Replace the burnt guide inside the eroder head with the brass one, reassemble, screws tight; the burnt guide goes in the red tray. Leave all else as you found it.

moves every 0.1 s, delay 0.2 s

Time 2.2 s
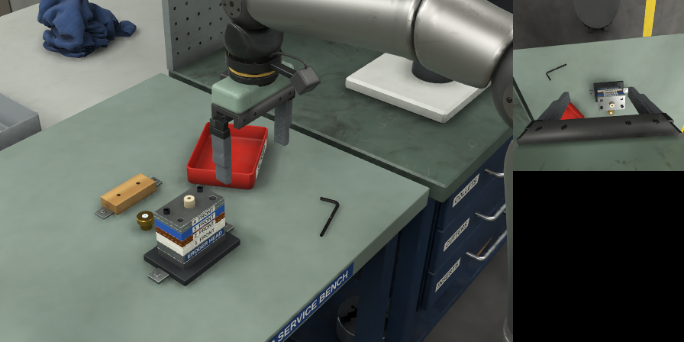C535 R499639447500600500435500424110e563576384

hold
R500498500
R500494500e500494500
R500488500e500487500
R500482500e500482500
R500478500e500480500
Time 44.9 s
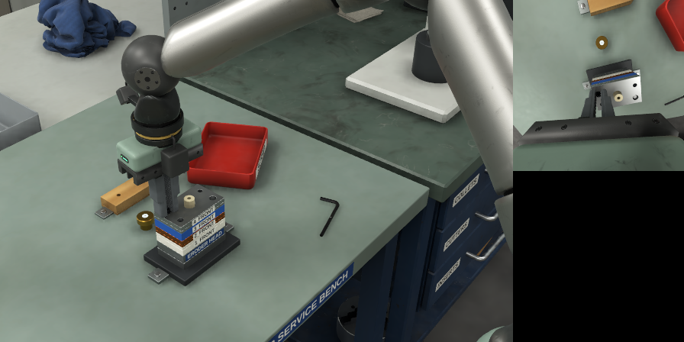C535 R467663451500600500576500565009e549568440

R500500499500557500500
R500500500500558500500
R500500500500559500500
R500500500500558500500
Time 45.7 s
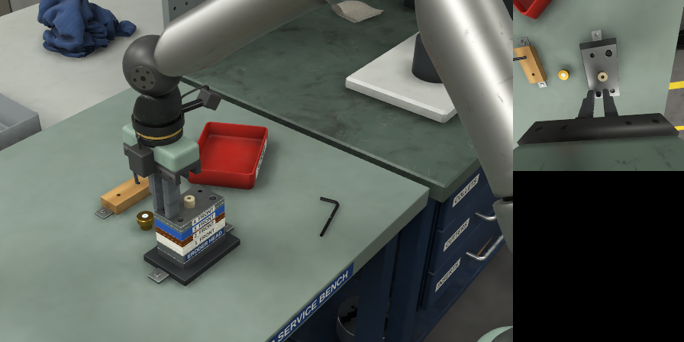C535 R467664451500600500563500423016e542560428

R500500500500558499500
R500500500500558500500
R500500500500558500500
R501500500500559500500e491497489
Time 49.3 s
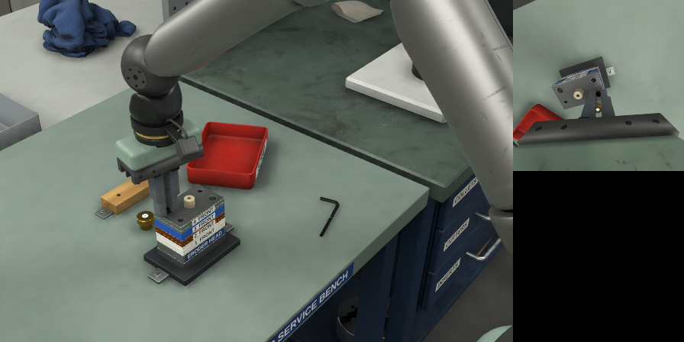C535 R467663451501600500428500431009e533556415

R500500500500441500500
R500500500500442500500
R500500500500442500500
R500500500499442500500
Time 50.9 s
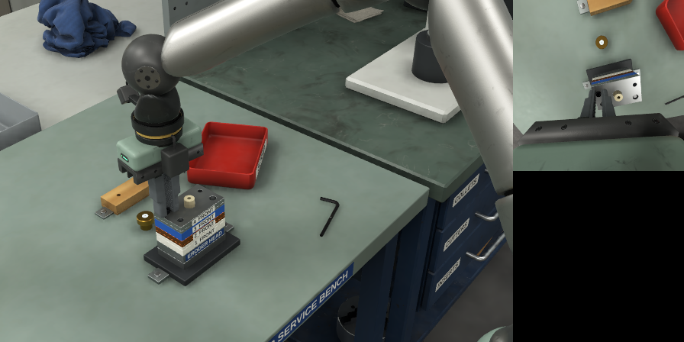C535 R467663451500600500580500560019e549568440

R501500500501558500500
R500500500500558500500
R500500500500559500500
R500500500500559500500
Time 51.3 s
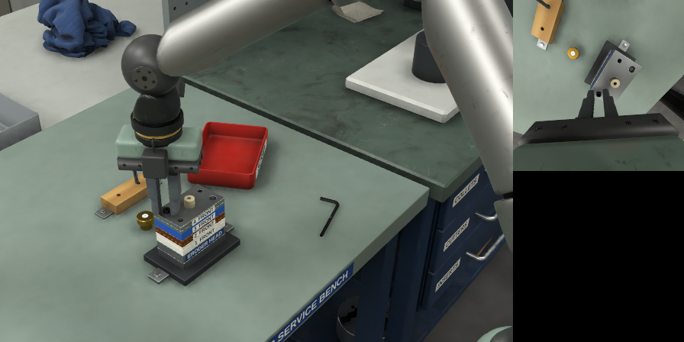C535 R467663451500600500598500479016e545563433

R500500500500558500500
R500500500500558500500e492494487
R499499500500558500500
R500500500500558500500
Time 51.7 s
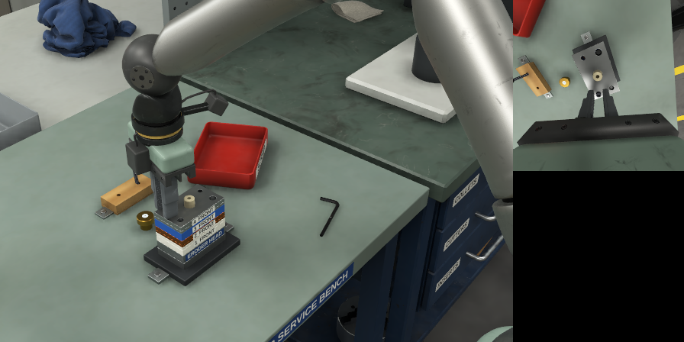C535 R467663451500600500545500410016e541559426

R500500500500558500500
R500500500500558500500
R500500500500559499500
R500500500500558499500
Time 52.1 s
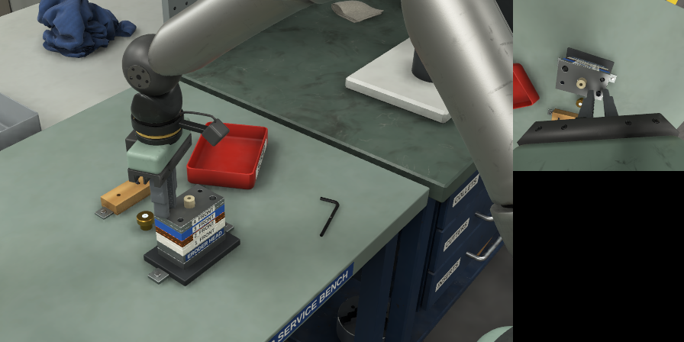C535 R467663451500600500458500409016e537556419

R500500500500558500500
R501500500500558500500
R500500500500558500500e492498488
R500500500500558500500
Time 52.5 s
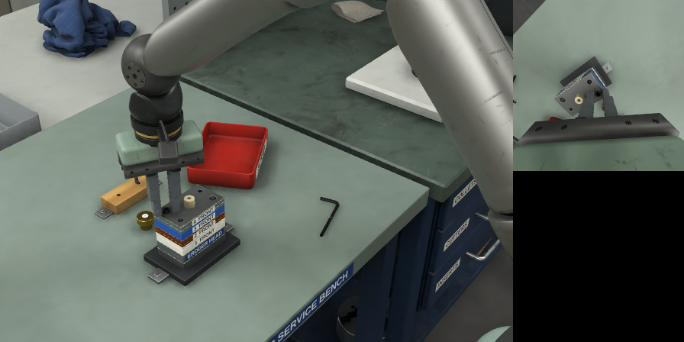C535 R467663451500600500403500476016e532555412

R500500500500559500500
R500500499501559500500
R500500500501558500500
R500500500500558500500
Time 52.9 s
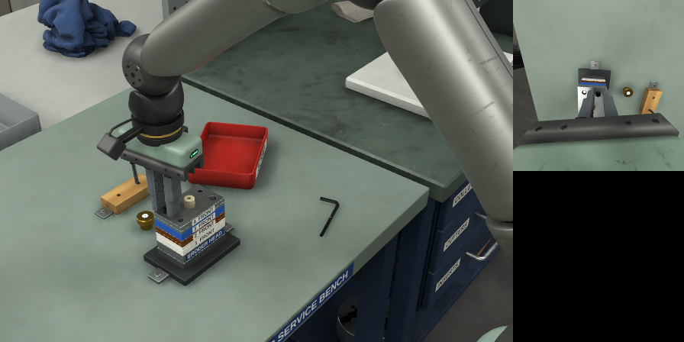C535 R467663451500600500421500562016e528555407

R500500500500558500500
R500500500500558500500e491503489
R500500500500554500500
R500500500500533500500
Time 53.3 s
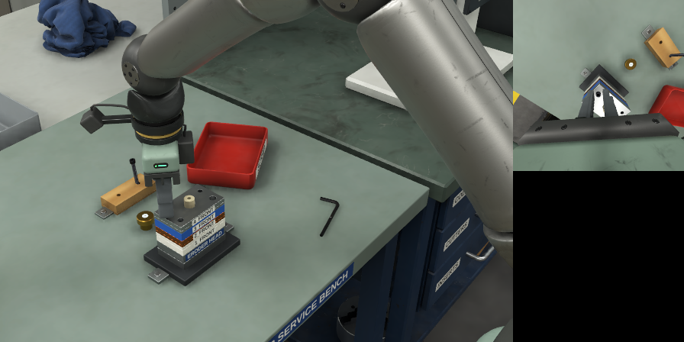C535 R467663451500600500499500600016e523555400

R500500500500511500500
hold
hold
R499500499500475500484
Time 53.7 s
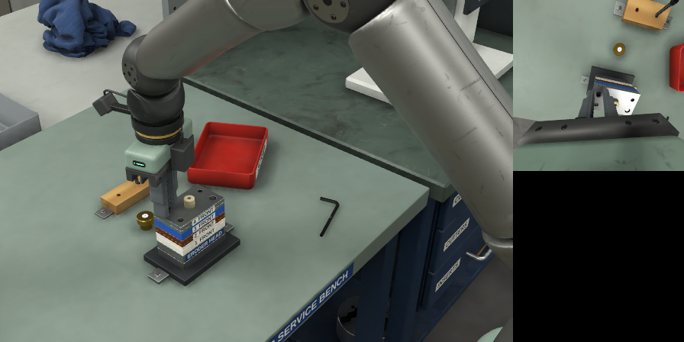C535 R467663451500600500539500592016e521556397

R500500499500450500500
R500500500500442500500
R500500500500442500500
R500500500500442500500
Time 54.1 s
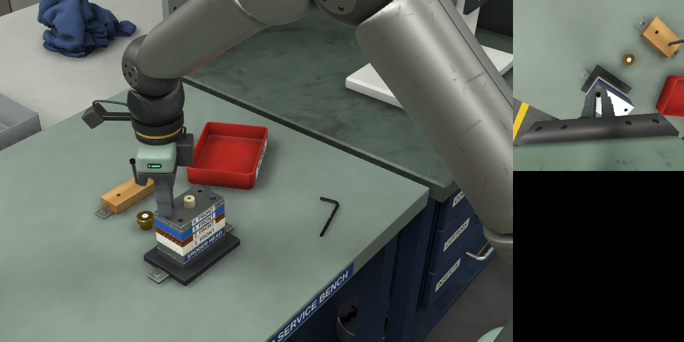C535 R467663451500600500491500600009e523555399

R500500500500442500500
R500500500500442500500e512500517
R500500501500441500500
R500500501499442500500
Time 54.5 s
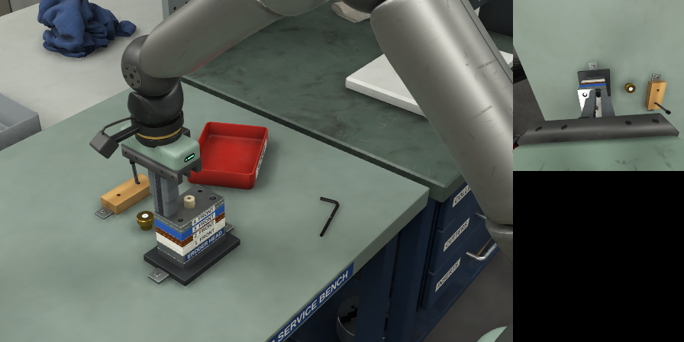C535 R467663451500600500417500555009e527555405

R499500501500442500500
R499500501500442500500
R499500501500442500500
R499500501500441500500
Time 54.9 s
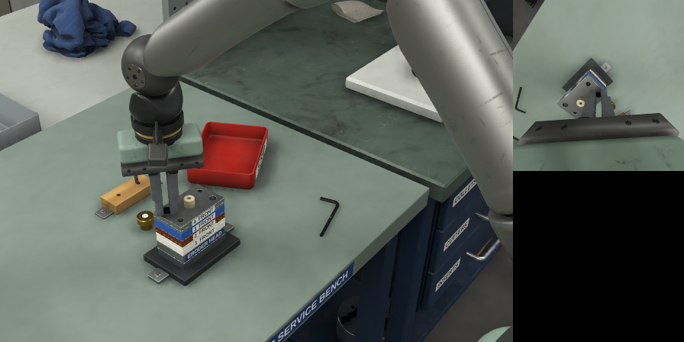C535 R467663451501600500405501469009e532555412

R499500501500441501500
R499500500499442501500
R499500500500442500500
R498500500500442500500e510506518
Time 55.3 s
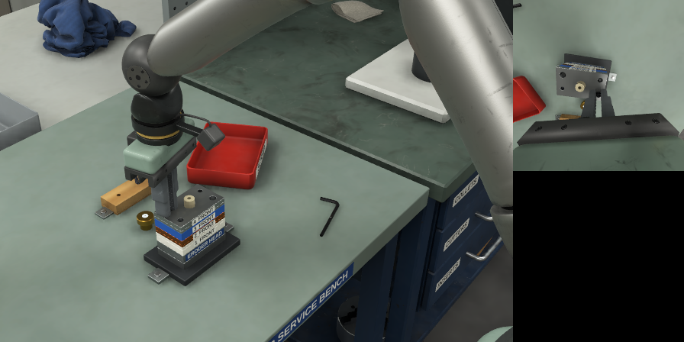C535 R467663451500600500465500406009e536556418

R498500500499442500500
R498500500499442500500
R499500500500441501500
R499500500500441501500
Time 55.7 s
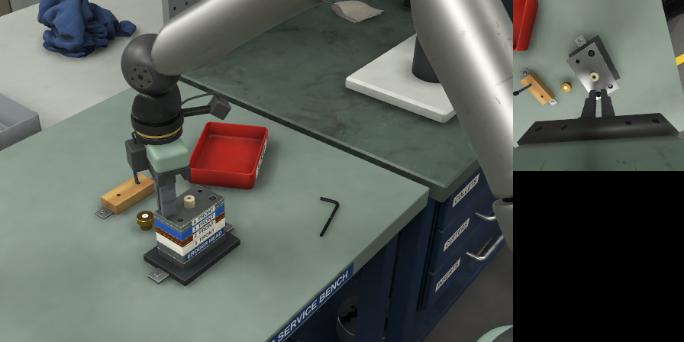C535 R467663451501600500551499414009e540559425

R499500499500442500500
R499500499499442500500
R499500499499442500500e511514519
R499500499499442501500
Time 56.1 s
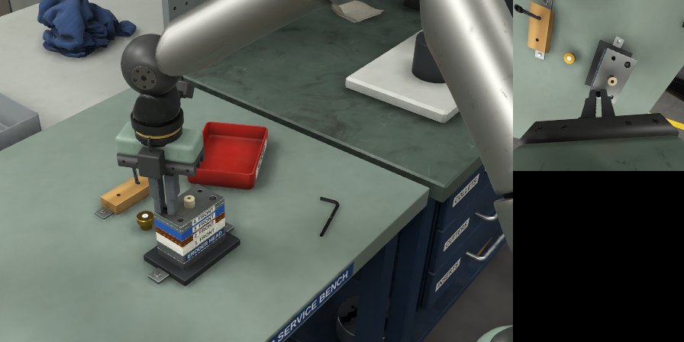C535 R467663451501600501599499486009e544562432

R499500499499446501500
R499500499500466500500
R500500500500492500510
R500500499500523500507
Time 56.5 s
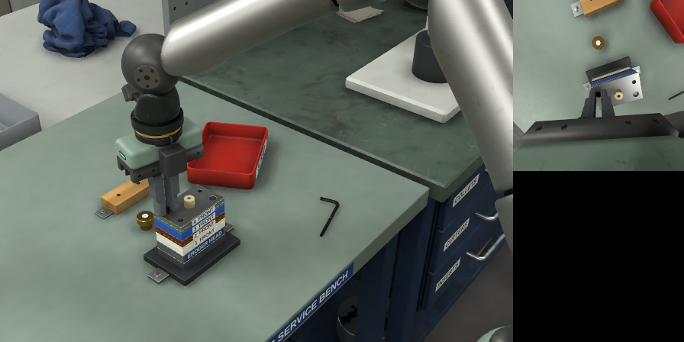C535 R467663451500600500578500563009e549568439

R500500499500548500500
R500500500500557500500
R500500501500558500500
R500500500500559500500e492490486
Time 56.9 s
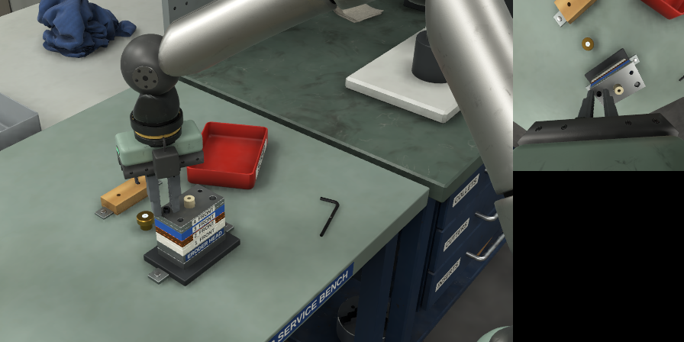C535 R467663451500600500597500523016e547566437

R500500499500558500500
R501500500500558500500
R500500500500558500500
R500500500500559500500
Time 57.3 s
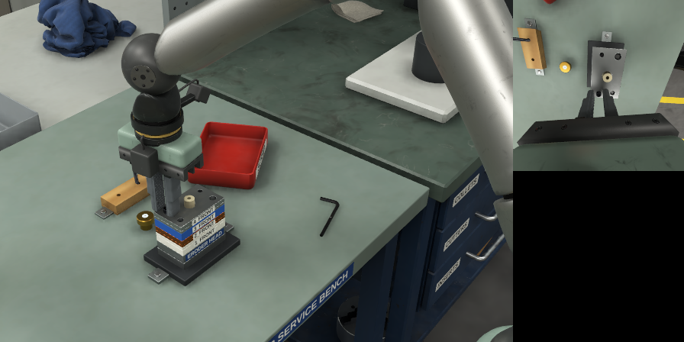C535 R467663451500600500579500439016e544561430

R500500500500559500500
R500500500500558499500
R500500500500558499500
R499500500501558500500e492496487
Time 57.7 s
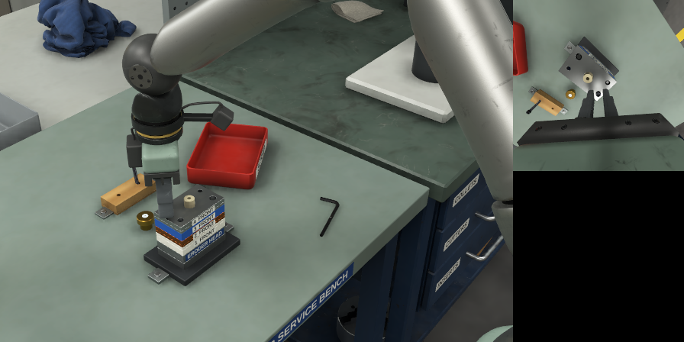C535 R467663451500600500501500400016e539557422

R500500500501558500500
R501500500500559500500
R500500500500559500500
R500500500500558500500
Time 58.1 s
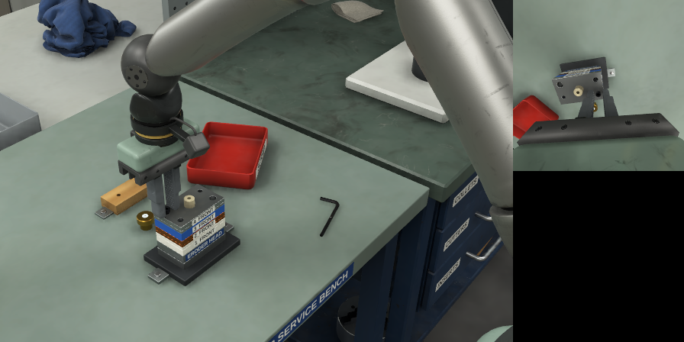C535 R467663451500600500423500437016e535556416

R500500500500558500500
R500500500500558500500
R500500500500558500500
R500500500500558500500
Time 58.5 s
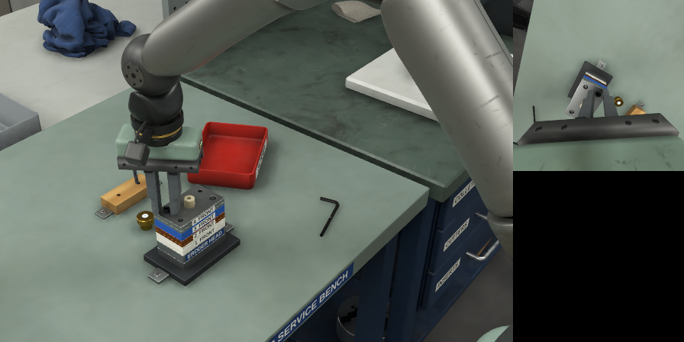C535 R467663451500600500402500521016e530555410

R500500500501558500500
R500500500501558500500
R500500500500558500500e492502489
R500500500500559500500
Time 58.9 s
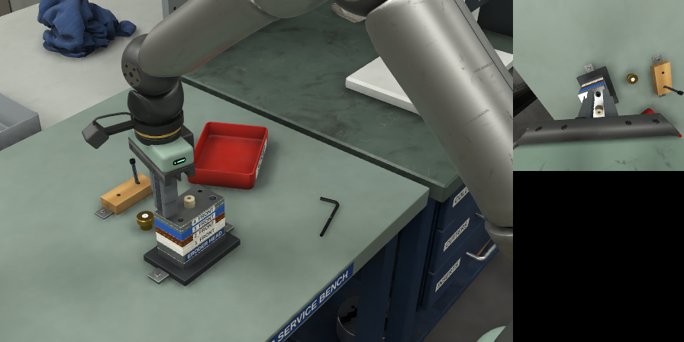C535 R467663451500600500455500589016e526555403

R500500500500554500500
R500500499500533500500
R500500500500511500500
hold
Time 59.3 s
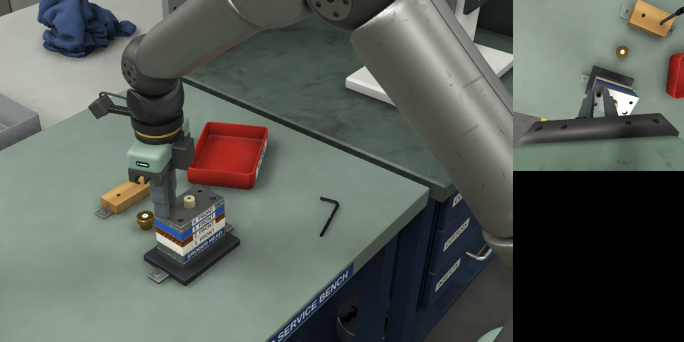C535 R467663451500600500535500594016e522556398

hold
R500500500500475500484
R500500501500450500500
R500500500500442500500
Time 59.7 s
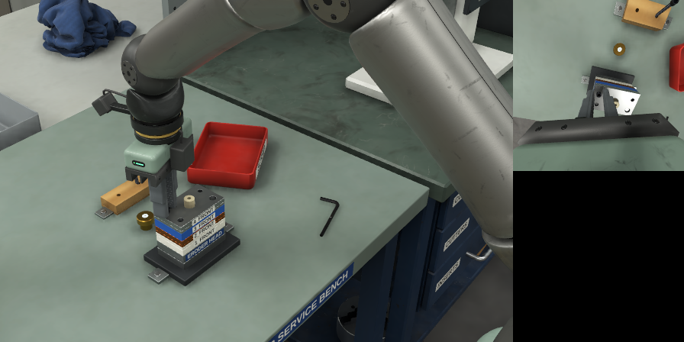C535 R467663451500600500534500594014e521556397

R500500500500442500500
R500500500500442500500
R500500501500442500500
R500500501500441500500e512500517
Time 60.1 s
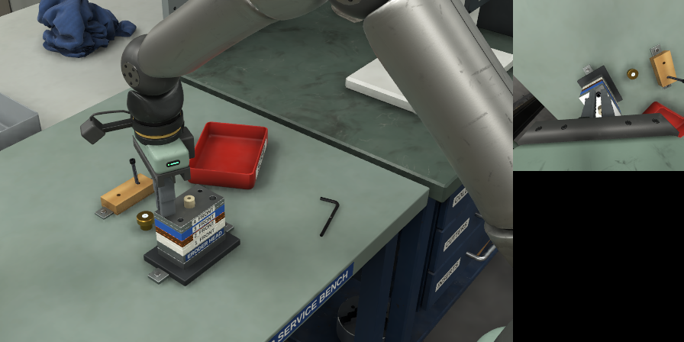C535 R467663451500600500449500586009e525555402

R500500501500442500500
R500500501499442500500
R499500501500441500500
R499500501500441500500
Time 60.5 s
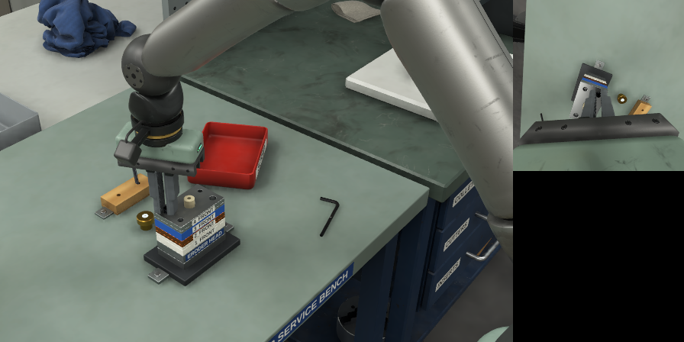C535 R467663451500600500401500514009e530555409

R499500501500442500500
R499500501500442500500
R499500501500442500500
R499500501500442501500e511504518
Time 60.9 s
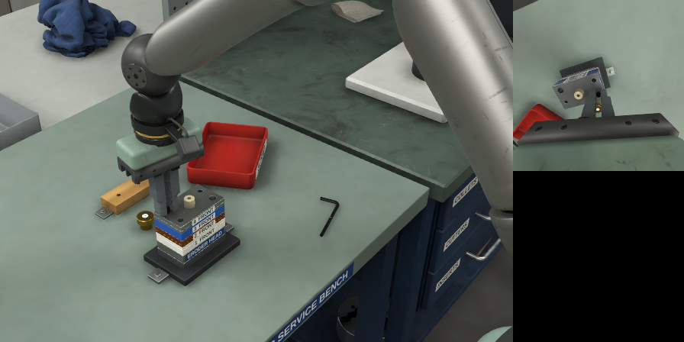C535 R467663451501600500428501431009e534555415

R499500501500442501500
R499500500500442500500
R498500500500441500500
R499500500499441500500
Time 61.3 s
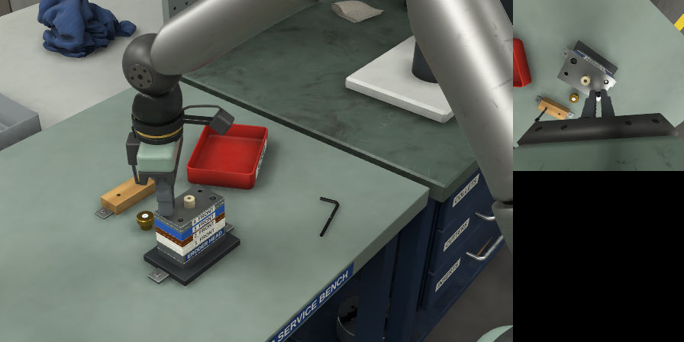C535 R467663451500600500508500400009e539557421

R499500500499442500500
R499500500500442500500
R499500500500441501500e511511518
R499500500499442501500
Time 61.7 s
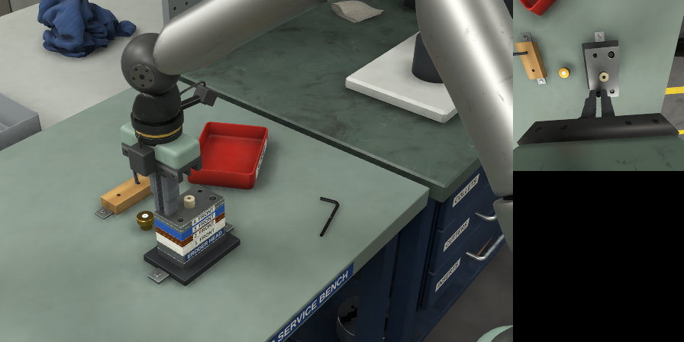C535 R467663451501600500583499444009e542560428

R499500500499442500500
R499500500500441500500
R499500500500446500500
R500500500500467500500
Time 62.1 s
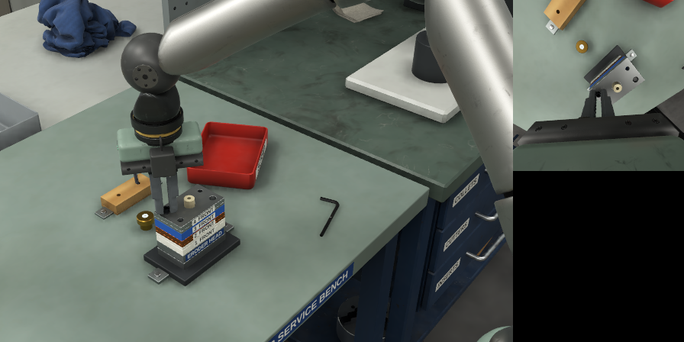C535 R467663451501600500595499530009e547565436

R500500500500493501510
R500500500500523501508e499497497
R500500500500547500500
R500501499500557500500
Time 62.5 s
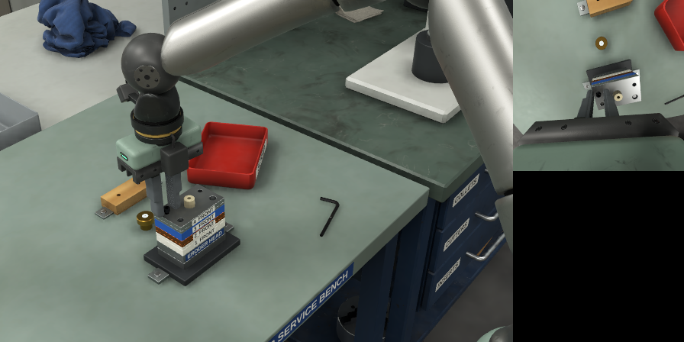C535 R467663451500600500580500560019e549568439

R500500499500558500500
R500500500500558500500
R500500501500559500500
R500500500500559500500
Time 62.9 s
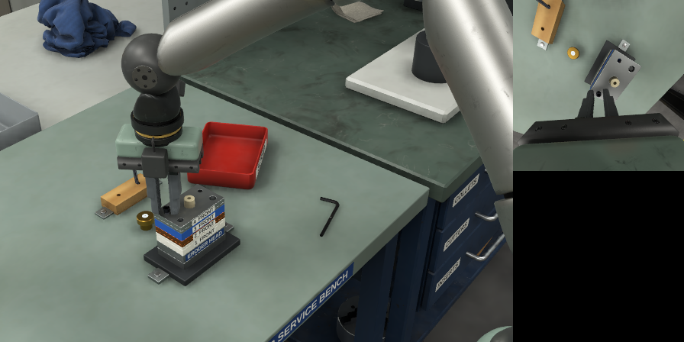C535 R467663451500600500598500479016e546563433

R500500500500558500500
R500500500500558500500
R500499500500558500500e492494487
R500500500500558500500
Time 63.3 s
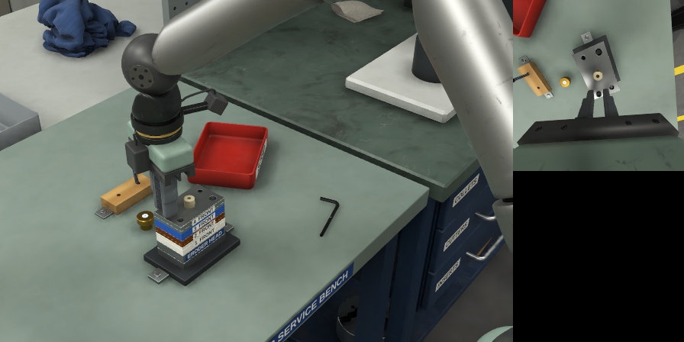C535 R467663451500600500545500410016e541559426

R500500500500558500500
R500500499500558500500
R500500500500559499500
R500500500500559499500
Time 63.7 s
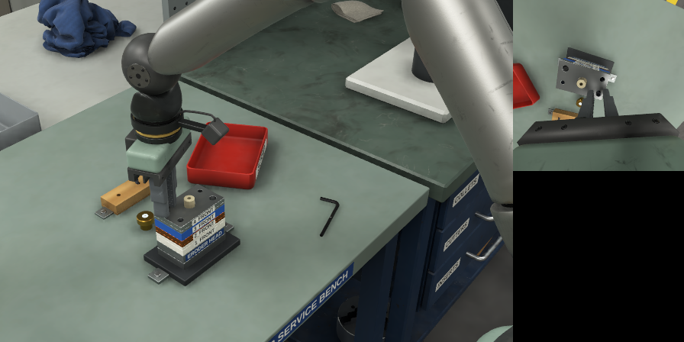C535 R467663451500600500458500409016e537556419

R500500500500558500500
R501500500500558500500
R500500500500558500500
R499500500501558500500e492499488
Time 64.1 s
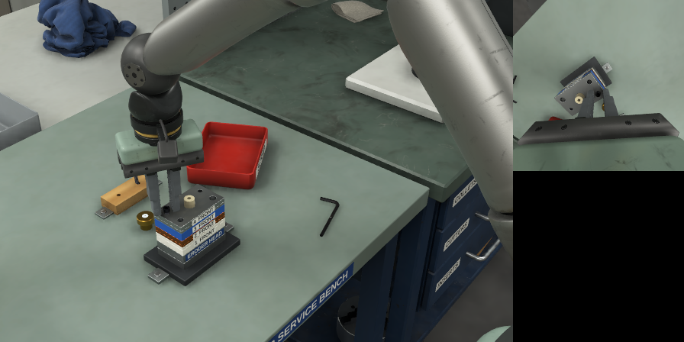C535 R467663451500600500403500477016e532555412

R500500500501558500500
R501500500500558500500
R500500500500558500500
R500500500500559500500
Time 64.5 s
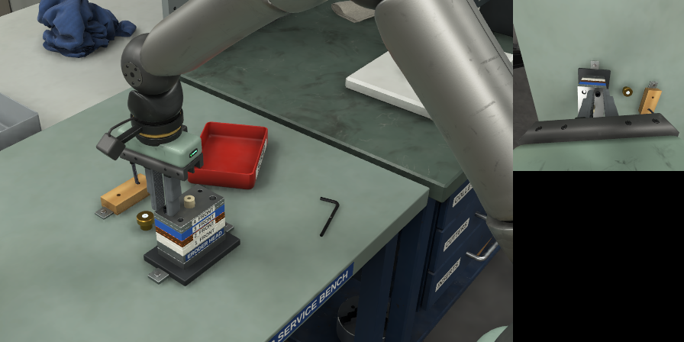C535 R467663451500600500421500561016e528555407

R500500500500558500500
R500501500500558500500
R500501500501554500500
R500500500501533500500
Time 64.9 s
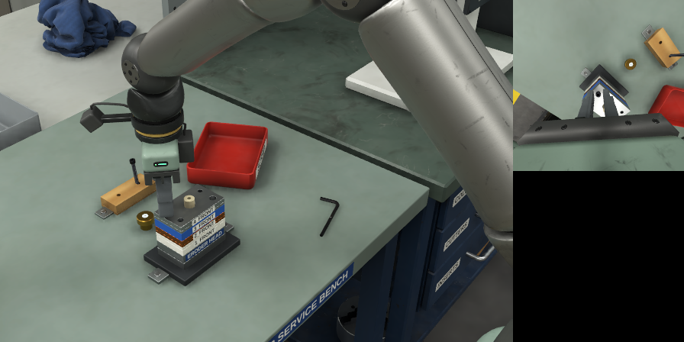C535 R467663451500600500498500600016e524555400

R500499500500512500500
hold
hold
R500500499500474500484
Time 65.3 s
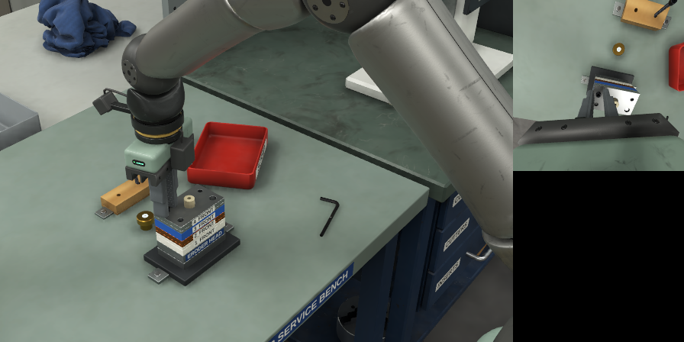C535 R467663451500600500539500592016e521556397

R500500500500449500500e511497514
R500500500500442500500
R500500500500442500500
R500499500500442500500
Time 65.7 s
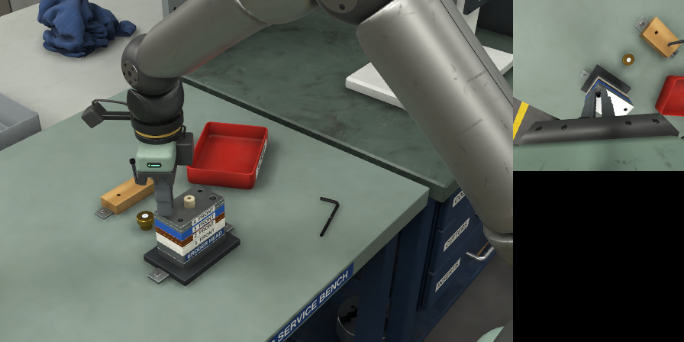C535 R467663451500600500491500600009e523555399

R500499500500442500500
R500498500500441500500
R500498501500442500500
R500498501500442500500
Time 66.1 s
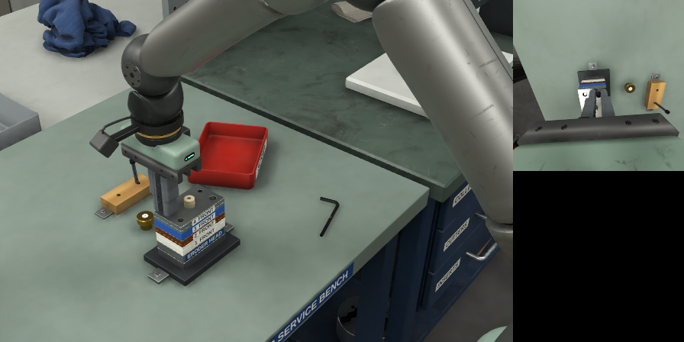C535 R467663451500600500417500555009e527554405

R500498501500442500500e511501517
R500498501500442500500
R499498501500441500500
R499498500500441500500
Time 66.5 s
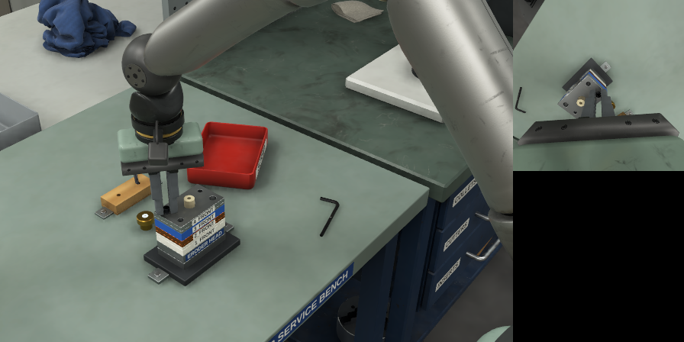C535 R467663451500600500405500470009e532555411

R500500500500442499500
R500500500500442500500
R500500500499442500500
R500501500500442500500
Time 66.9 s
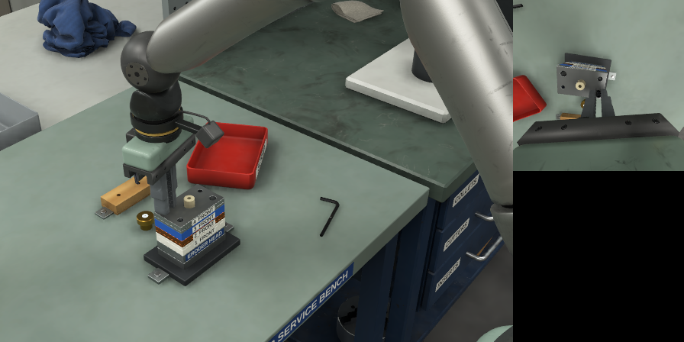C535 R467662451500600500465501407009e536556418

R500501500500441500500e511508517
R500500500500441500500
R500498500500446500500
R500490499500467500500
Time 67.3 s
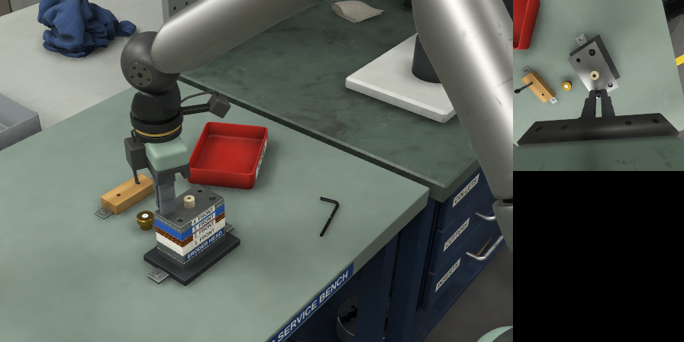C535 R467662451500600500551500414009e541558424

R500482499500489500500
R500478500
R500477500
R500476500
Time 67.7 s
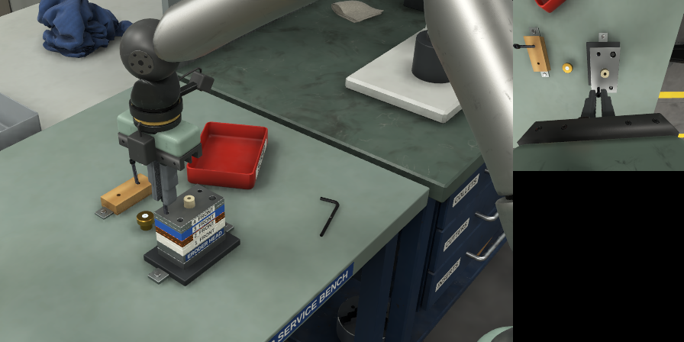C535 R467657451500600500581500442009e544559427

R498477502500503500500
R491482512500516500500
R483489523499529500500
R478497530499537500500
